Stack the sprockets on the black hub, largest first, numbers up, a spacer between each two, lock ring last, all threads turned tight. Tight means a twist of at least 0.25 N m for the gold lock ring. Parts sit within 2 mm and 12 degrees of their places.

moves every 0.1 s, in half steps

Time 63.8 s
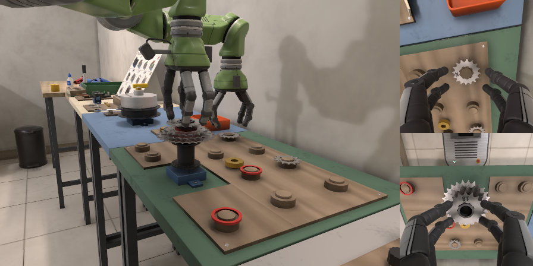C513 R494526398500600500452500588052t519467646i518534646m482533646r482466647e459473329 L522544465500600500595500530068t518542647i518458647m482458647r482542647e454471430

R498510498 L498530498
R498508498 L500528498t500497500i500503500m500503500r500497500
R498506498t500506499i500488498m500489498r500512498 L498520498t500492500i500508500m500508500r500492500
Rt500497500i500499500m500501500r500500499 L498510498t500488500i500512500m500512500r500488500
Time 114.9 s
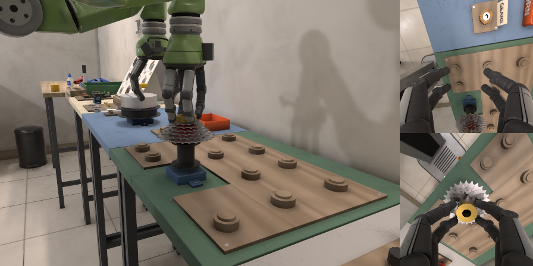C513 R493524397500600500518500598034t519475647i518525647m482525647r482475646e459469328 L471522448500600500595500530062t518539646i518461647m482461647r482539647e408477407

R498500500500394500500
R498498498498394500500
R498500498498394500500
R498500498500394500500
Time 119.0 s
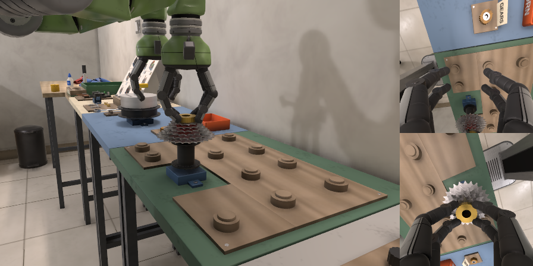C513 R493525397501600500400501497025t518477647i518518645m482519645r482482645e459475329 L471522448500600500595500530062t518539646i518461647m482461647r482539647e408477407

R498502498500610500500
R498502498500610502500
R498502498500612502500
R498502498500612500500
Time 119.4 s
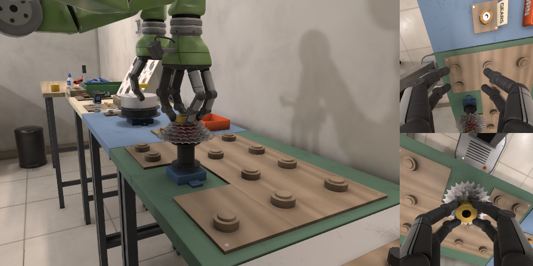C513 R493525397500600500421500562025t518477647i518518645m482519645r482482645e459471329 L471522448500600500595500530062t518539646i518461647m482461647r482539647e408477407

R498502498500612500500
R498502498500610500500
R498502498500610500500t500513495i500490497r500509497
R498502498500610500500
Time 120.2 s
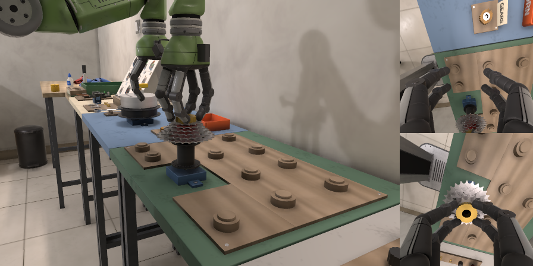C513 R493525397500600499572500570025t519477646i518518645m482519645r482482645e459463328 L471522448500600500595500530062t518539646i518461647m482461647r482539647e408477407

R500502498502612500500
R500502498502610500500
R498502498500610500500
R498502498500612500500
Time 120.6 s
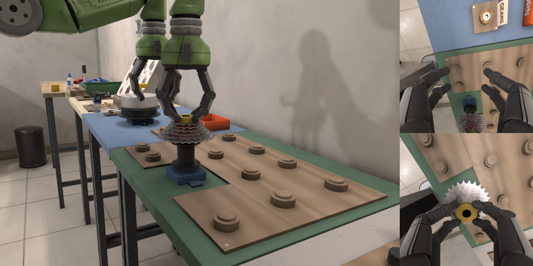C513 R493525397500600500600500497025t518478646i518518645m482519645r482482645e459459328 L471522448500600500595500530062t518539646i518461647m482461647r482539647e408477407

R500502498500612500500
R498502498500610500500
R498502498498600500500
R498502498498586500500
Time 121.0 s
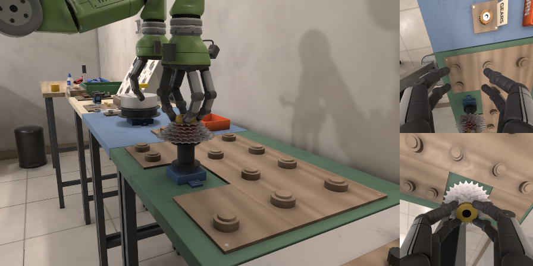C513 R493525397500600500569500427025t518477646i518518645m482519645r482482645e459457329 L471522448500600500595500530062t518539646i518461647m482461647r482539647e408477407

R499502496500558498500
R499502496500526498500
hold
hold
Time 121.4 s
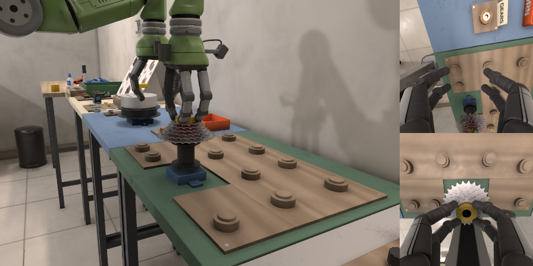C513 R493525397501600500548500412025t519477646i518518645m482519645r482482645e459457328 L471522448500600500595500530062t518539646i518461647m482461647r482539647e408477407

R499500496t500509497i500493498m500492497r500506498e500508500
R499496496500498500500t500503499i500498499m500497499r500502499e500512500 Le500500500
Rt500499500i500501500m500501500r500499500e500512500
R498496498500492500500t500499500i500501500m500502500r500499500
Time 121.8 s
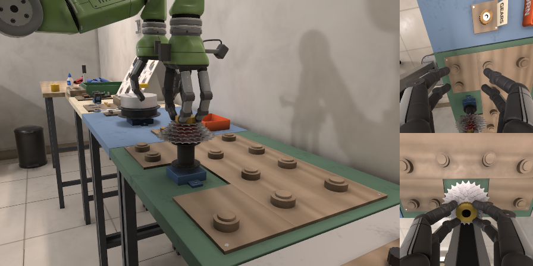C513 R493525397500600500548500412027t519476646i518519645m482519645r482481645e459459328 L471522448500600500595500530062t518539646i518461647m482461647r482539647e408477408

R498496498500470500500t500498500i500502500r500499500
R498496498500442500500i500501500
R500498500500414500500t500501500
R500498502500398500500t500501500
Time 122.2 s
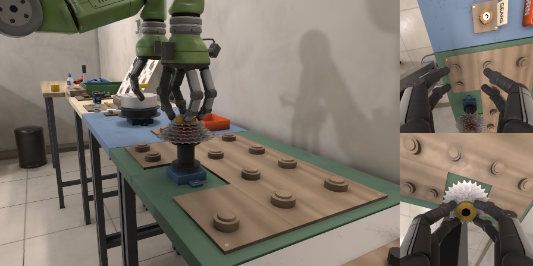C513 R493524397500600500572500430031t519475646i518521646m482521645r482479645e459460328 L471522448500600500595500530062t518539646i518461647m482461647r482539647e408477407

R498500500500392500500
R498500498500390500500
R498498498500390500500
R498498498500388500500
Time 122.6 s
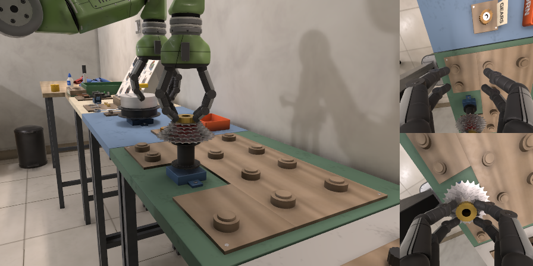C513 R493524397501600500599499512030t519476646i518522646m482521645r482479645e459463328 L471522448500600500595500530062t518539646i518461647m482461647r482539647e408477408

R498500500500388500500
R498500500500390500500
R498500498500390500500
R498500498500390502500
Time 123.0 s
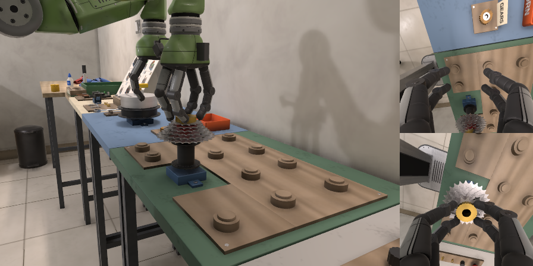C513 R493524397501600500559500581030t519476646i518522646m482521645r482479645e459466328 L471522448500600500595500530062t518539646i518461647m482461647r482539647e408477408

R498498498500390502500
R498498500500390500500
R498500498500390500500
R498500498500390500500
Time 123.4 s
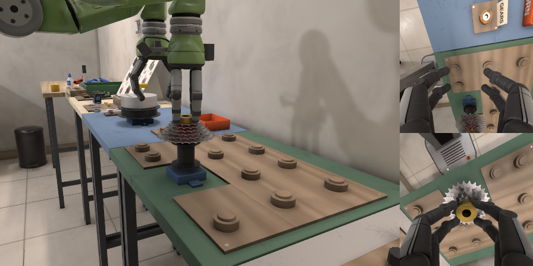C513 R493524397500600500482500598030t519476646i518521645m482521645r482479645e459469328 L471522448500600500595500530062t518539646i518461647m482461647r482539647e408477408

R498498500500390500500
R498498498500390500500
R498498498500390500500r500501500
R498500498500390500500
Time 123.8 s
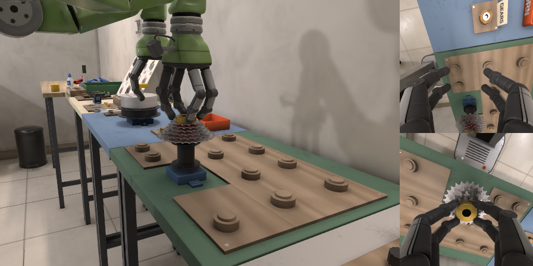C513 R493524397500600500417500555030t519476646i518521645m482521645r482479645e459472329 L471522448500600500595500530062t518539646i518461647m482461647r482539647e408477408

R498500500500388500500
R498500498500392500500r500502499
R498500498500406500500
R498498498500422500500
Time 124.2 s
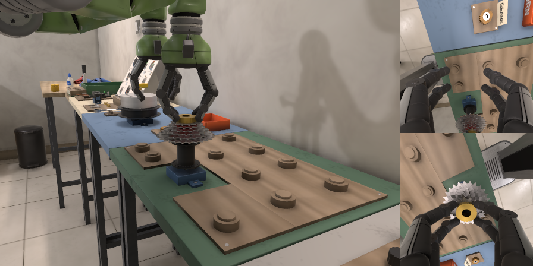C513 R493524397500600500402500482030t519476646i518521645m482521645r482480645e459475329 L471522448500600500595500530062t518539646i518461647m482461647r482539647e408477408

R498500498500440500500
R498502498500458500500
R498502498500476500500
Rr500502500
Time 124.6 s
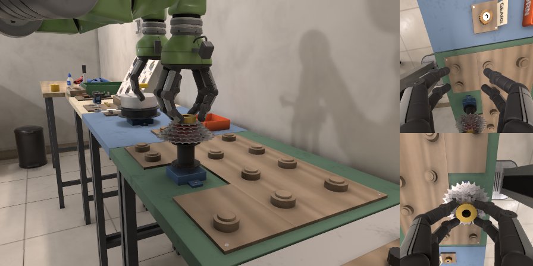C513 R493524397500600499412500452030t519476646i518521645m482521645r482479645e459476330 L471522448500600500595500530062t518539646i518461647m482461647r482539647e408477408

Rr500503500
Rt500502500i500500501m500500501r500498501
Rt500508500i500494501m500494501r500497501
Rt500501500i500500501m500500501r500500501
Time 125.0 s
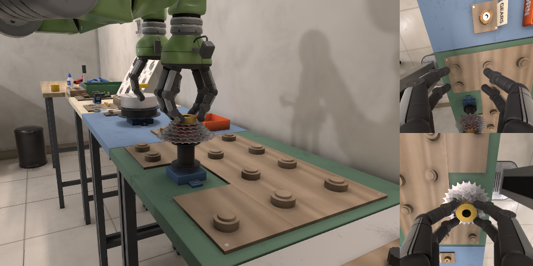C513 R493524397500600499413500450028t519477647i518521646m482521646r482478646e459476330 L471522448500600500595500530062t518539646i518461647m482461647r482539647e408477408

Rt500507497i500491497m500491497r500511497
Rt500514494i500482492m500482492r500521492
Rt500515494i500481492m500481492r500520492
Rt499517493i500480491m500479491r500520492
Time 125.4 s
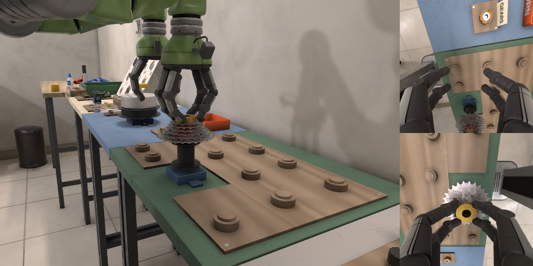C513 R494525397500600499413500450024t519478646i518518645m482519645r482482645e459476330 L471522448500600500595500530062t518539646i518461647m482461647r482539647e408477408

Rt499517493i500480491m500479491r500520492
hold
R496500497t499515495i500484494m500483493r500516494
R496502497500504500500t499516494i500482493m500480492r500519493
R498502498500526500500t499517493i500480492m500479491r500520492
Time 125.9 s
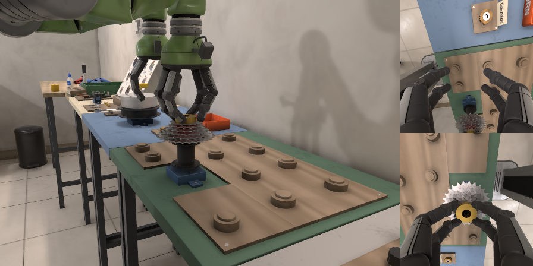C513 R494525397501600500413500451024t519478646i518517645m482518645r482482645e459476329 L471522448500600500595500530062t518539646i518461647m482461647r482539647e408477407

R498502498500552500500
R498502498500574500500t500518493
R498502498500590500500
R498502498500596500500
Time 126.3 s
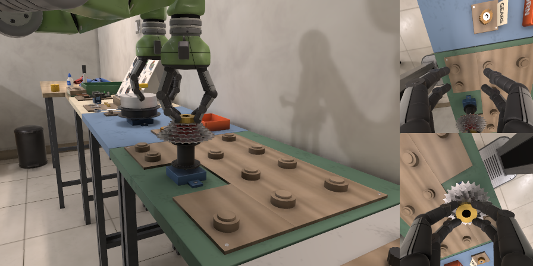C513 R493525397501600500400501507024t519478646i518517645m482518645r482483645e459474329 L471522448500600500595500530062t518539646i518461647m482461647r482539647e408477408

R498502498500598500500
R498502498502598500500
R498502498502598500500
R498502498500598500500
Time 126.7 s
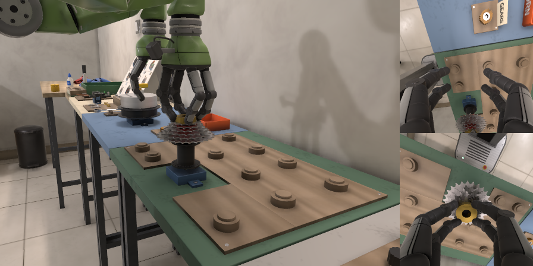C513 R493525397501600500428501569024t519478646i518517645m482518645r482483645e459471328 L471522448500600500595500530062t518539646i518461647m482461647r482539647e408477408

R498502498500598502500
R498502498502598500500
R498502498502598500500
R498502498500598500500
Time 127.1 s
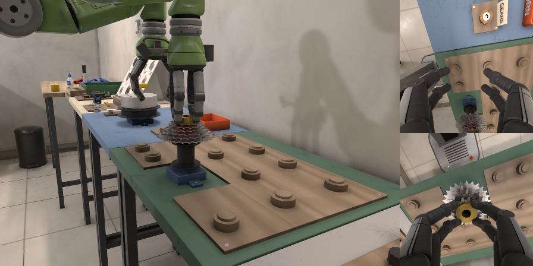C513 R493525397500600500490500599024t519478646i518517645m482518645r482483645e459467328 L471522448500600500595500530062t518539646i518461647m482461647r482539647e408477408

R498502498500598500500
R498502498500594500500
R498502498500592500500
R498502498500588498500
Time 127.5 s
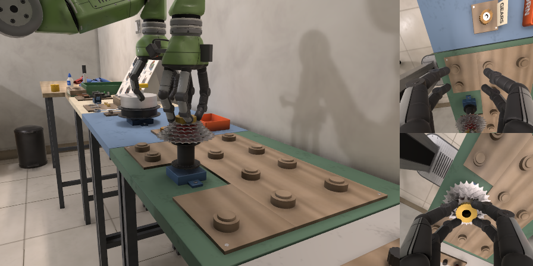C513 R493525397500600499554501584024t519478646i518517645m482518645r482483645e459464329 L471522448500600500595500530062t518539646i518461647m482461647r482539647e408477408

R498502498500584498500
R498502498500580500500
R500502498502578500500i500482493m500479492
R498502498500576498500
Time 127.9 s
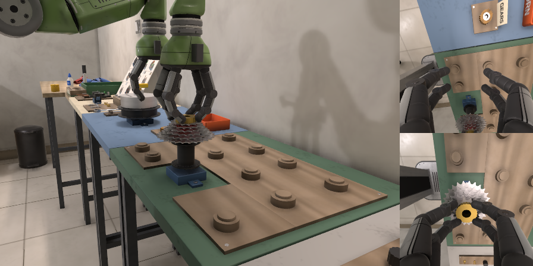C513 R493525397500600500587500549024t519477646i518517645m482519645r482483645e459461328 L471522448500600500595500530062t518539646i518461647m482461647r482539647e408477408

R498502498500572498500
R498502498500568500500
R498502498500564500500
R498502498500562500500
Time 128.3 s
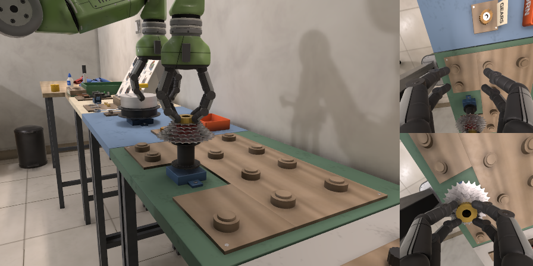C513 R493525397500600500600500500024t519477646i518517645m482519645r482483645e459459328 L471522448500600500595500530062t518539646i518461647m482461647r482539647e408477408

R498502498500556500500
R498502498500538500500
hold
hold
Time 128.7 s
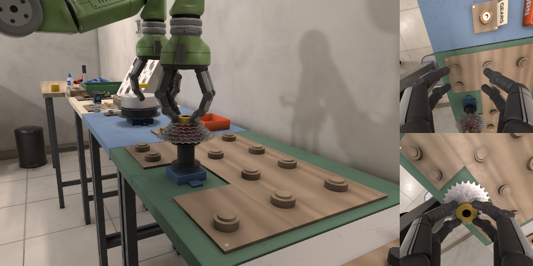C513 R493525397500600500598500481025t519477646i518518645m482519645r482483645e459458328 L471522448500600500595500530062t518539646i518461647m482461647r482539647e408477408

R498500498t499514495i500485494m500484494r500515494e500506500
R498498498t500505498i500495498m500494498r500505498e500512500 Le500500500
R498496498t500499500i500501500m500501500r500499500e500508500
R498494498t500498500m500501500e500506500 Le500496500
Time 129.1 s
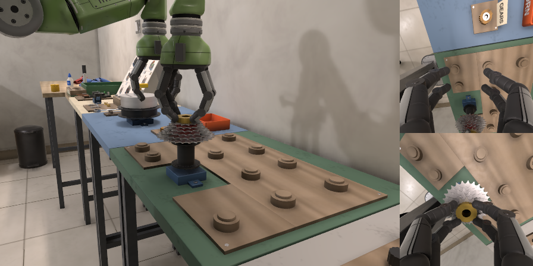C513 R493524397500600500598500480027t519476646i518519645m482520645r482481645e459460328 L472522448500600500595500530062t518539646i518461647m482461647r482539647e408477408

R498494498t500498500i500502500m500502500r500498500
Rt500497500i500501500m500502500r500498500
Ri500501500m500502500r500498500
Rt500499500m500502500
Ri500500499
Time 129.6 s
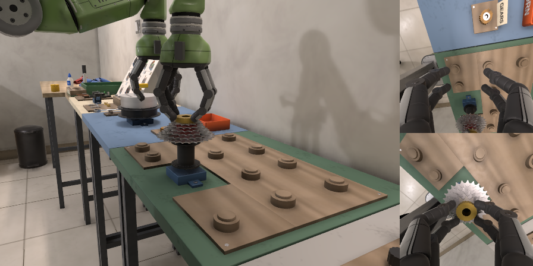C513 R493524397500600500598500479033t519473646i518522646m482523645r482479646e459460328 L471522448500600500595500530062t518539646i518461647m482461647r482539647e408476407

Rt500501500
R498494498t500496500i500507500m500506500r500492500 Le498490498
R498484498t500490500i500514501m500513501r500486501
R501476484t499489500i500514501m500513501r500486501e496498489 Le498494500
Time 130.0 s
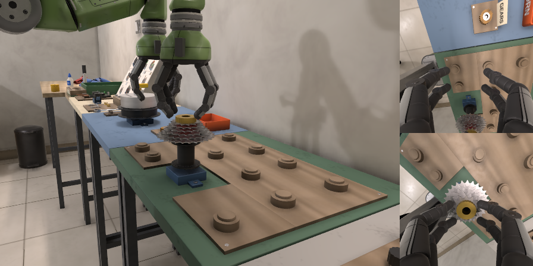C513 R493522397500600500598500479043t519469646i518528646m482528646r482472646e459458328 L471522448500600500595500530062t518539646i518461647m482461647r482539647e408475407

R504478462i500510501r500490501
R511480437m500505500r500495500
R515482415
R514486405
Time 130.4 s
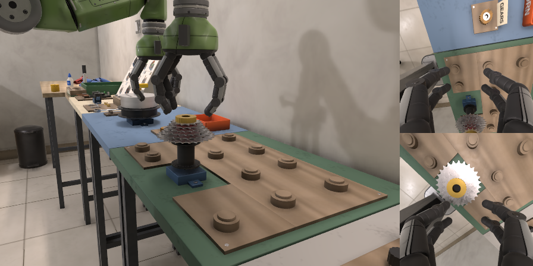C513 R496518383500600501598500479059t518462646i518537647m482538646r482463647e454458320 L471522448500600500595500530062t518539646i518461647m482461647r482539647e408475407

R514490407
R514494419
R511496435
R508498455
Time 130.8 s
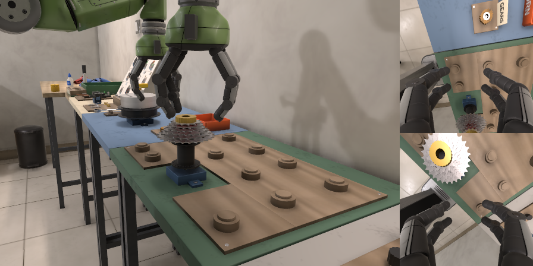C513 R499516367500600501598500479059t518462646i518538647m482538646r482462647e447458312 L471522448500600500595500530062t518539646i518461647m482461647r482539647e408475407

R505498470
R503498482
hold
hold
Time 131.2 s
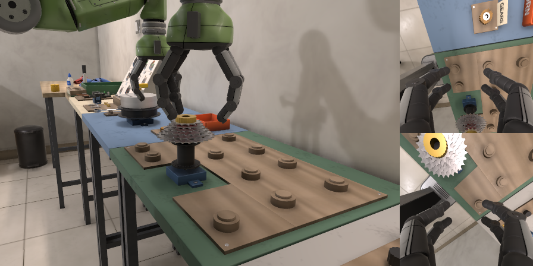C513 R500516364500600500598500479059t518462646i518538647m482538646r482462647e444460310 L471522448500600500595500530062t518539646i518461647m482461647r482539647e408475407

R498500500
hold
hold
hold
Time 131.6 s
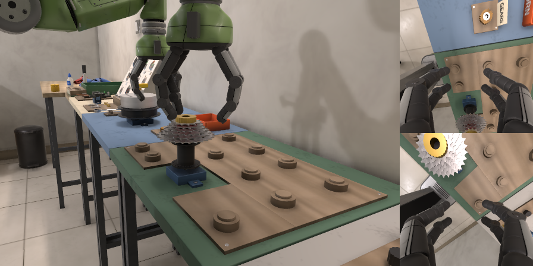C513 R500516364500600500598500479059t518462646i518538647m482538646r482462647e445460310 L471522448500600500595500530062t518539646i518461647m482461647r482539647e408475407

hold
hold
hold
hold
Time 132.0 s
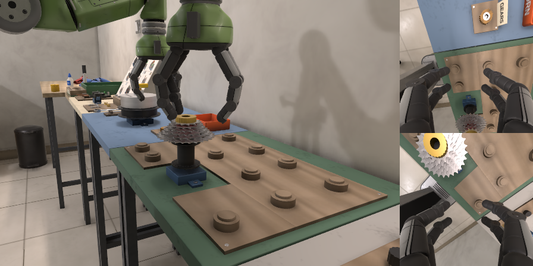C513 R500516364500600500598500479059t518462646i518538647m482538646r482462647e445460310 L471522448500600500595500530062t518539646i518461647m482461647r482539647e408475407

done
